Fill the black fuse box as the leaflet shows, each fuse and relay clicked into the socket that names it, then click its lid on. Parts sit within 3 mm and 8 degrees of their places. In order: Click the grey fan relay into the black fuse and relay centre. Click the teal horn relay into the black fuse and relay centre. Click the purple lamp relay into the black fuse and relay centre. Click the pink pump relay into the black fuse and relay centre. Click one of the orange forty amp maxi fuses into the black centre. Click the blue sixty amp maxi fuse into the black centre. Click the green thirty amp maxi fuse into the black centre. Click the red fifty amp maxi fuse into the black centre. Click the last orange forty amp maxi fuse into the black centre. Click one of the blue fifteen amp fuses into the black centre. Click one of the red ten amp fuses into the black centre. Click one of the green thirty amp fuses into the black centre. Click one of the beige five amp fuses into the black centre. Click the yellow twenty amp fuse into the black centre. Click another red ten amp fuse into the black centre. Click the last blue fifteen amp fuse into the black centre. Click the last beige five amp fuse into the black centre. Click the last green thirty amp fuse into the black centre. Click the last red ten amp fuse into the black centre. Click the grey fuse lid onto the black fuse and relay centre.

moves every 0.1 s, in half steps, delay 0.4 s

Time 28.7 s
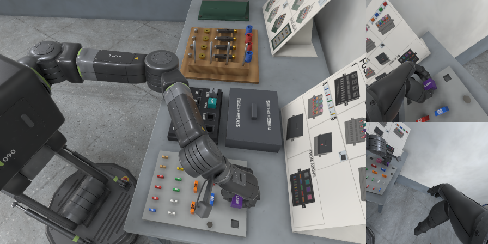C554 R429585256500600500590500457096t515488623i521606624m504606625r487607622l472604602e356565213 L526657298499600500401499517022t514472624i524435625m507434625r490460563l479461557e477612378

L481476602t504470488r500499497l500499498
L482490606
L481498605
L480500603r499499498l500499498
L479498606e466498601
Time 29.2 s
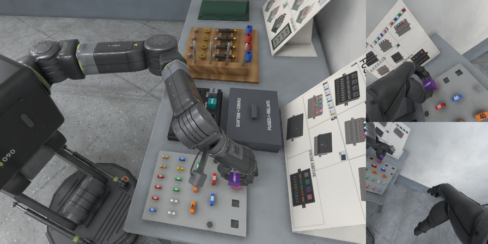C554 R429584256500600500590500457096t515488623i521606624m504606625r487607622l472604602e356565213 L524644311499600500401499517022t514472624i524435625m506434625r491460559l479460554e478606388

L479496606e461494595
L479498606r500498499e454496593
L479500606e447498591
L481498605
L481502595
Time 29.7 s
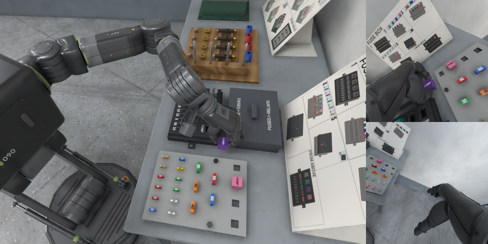C554 R429584256500600500590500457096t515488623i521606624m504606625r487607622l472604602e356565213 L520644338499600500401499517022t514472624i524435625m506434625r490459556l478459551e472607415

L482510581
L488516558
L493518533
L496514514
hold
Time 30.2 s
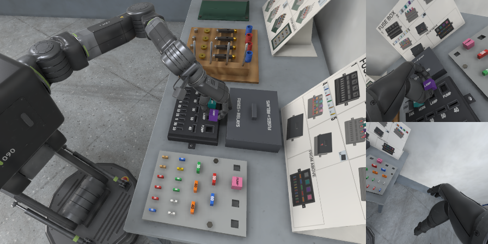C554 R429584256500600500590500457096t515488623i521606624m504606625r487607622l472604602e356565213 L515645364499600500401499517022t514472624i524435625m506434625r490457556l478459551e458606438

hold
hold
hold
hold
L498498497
hold
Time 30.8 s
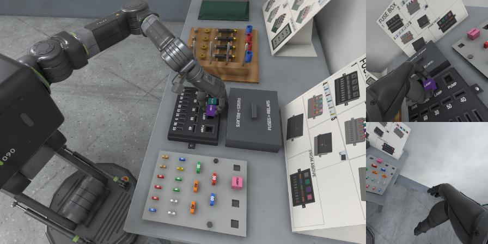C554 R429584256500600500590500457096t515488623i521606624m504606625r487607622l472604602e356565213 L514648370499600500401499517022t514472624i524435625m506434625r490457556l478459551e452607444

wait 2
L497502500499496498500t505470488i497517494
L499508498499492496500
L499512498
L497512500
L497512500
L497510500
